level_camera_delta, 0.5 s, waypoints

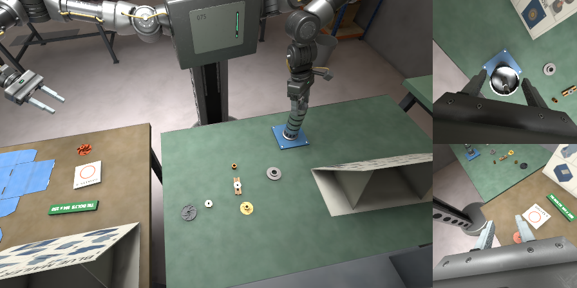R -588 506 552, 69 71 -16, -22 0 -97, 45. L 291 602 599, 20 97 -16, -64 0 -77, 76. Base. Camera 790, -4 81 58, 100 5 0

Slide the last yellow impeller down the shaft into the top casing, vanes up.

R527507495500499500489 L503474500500501500500
